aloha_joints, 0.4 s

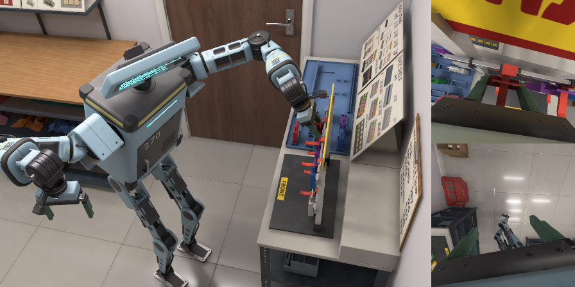R joints 60 128 -20 114 127 -103 62, 220 -508 434, 0 -1 -100, -82 -57 1, 110. L joints 123 50 -103 94 72 -75 67, 612 333 268, 48 17 -86, 34 -94 0, 58. Torso joints 473. Base. Camera 1097 -832 1448, -47 54 -70, 81 58 -10
[2.153, 0.867, -1.800, 1.646, 1.259, -1.311, 1.177, 0.53, 1.055, 2.237, -0.350, 1.986, 2.216, -1.798, 1.086, 1.00, 0.473, 0.000, 0.000, 0.000]

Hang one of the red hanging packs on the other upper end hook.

[2.153, 0.864, -1.800, 1.645, 1.258, -1.316, 1.186, 0.64, 1.055, 2.237, -0.350, 1.986, 2.216, -1.798, 1.086, 1.00, 0.473, 0.000, 0.000, 0.000]
